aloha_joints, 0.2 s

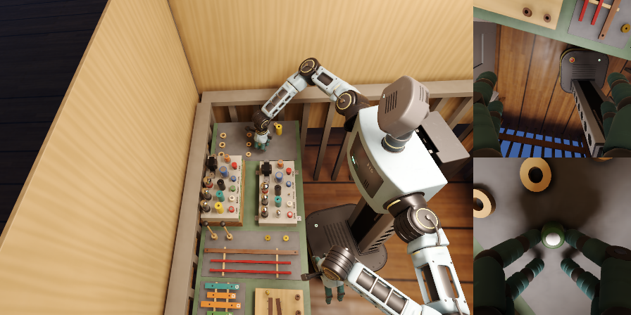R joints 41 79 -73 99 -105 61 -31, 387 -425 845, 1 0 -100, -60 -80 0, 22, tips 19 -18 131, 19 20 131, -19 18 131, -19 -17 131. L joints 103 85 -88 133 -79 100 -41, 340 300 1119, 0 0 -100, 0 -100 0, 112, tips 19 66 131, 19 -66 131, -19 -66 131, -19 66 131. Torso joints 783. Base. Camera 534 432 2176, 0 -53 -85, -97 19 -12
[1.792, 1.483, -1.538, 2.321, -1.384, 1.742, -0.716, 1.00, 0.019, 0.066, 0.131, 0.019, -0.066, 0.131, -0.019, -0.066, 0.131, -0.019, 0.066, 0.131, 0.724, 1.372, -1.268, 1.724, -1.834, 1.070, -0.532, 0.20, 0.019, -0.018, 0.131, 0.019, 0.020, 0.131, -0.019, 0.018, 0.131, -0.019, -0.017, 0.131, 0.783, 0.000, 0.000, 0.000]

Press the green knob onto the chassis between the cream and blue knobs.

[1.792, 1.483, -1.538, 2.321, -1.384, 1.742, -0.716, 1.00, 0.019, 0.066, 0.131, 0.019, -0.066, 0.131, -0.019, -0.066, 0.131, -0.019, 0.066, 0.131, 0.727, 1.381, -1.265, 1.734, -1.830, 1.076, -0.533, 0.05, 0.019, -0.009, 0.127, 0.019, 0.006, 0.126, -0.019, 0.006, 0.126, -0.019, -0.003, 0.125, 0.783, 0.000, 0.000, 0.000]
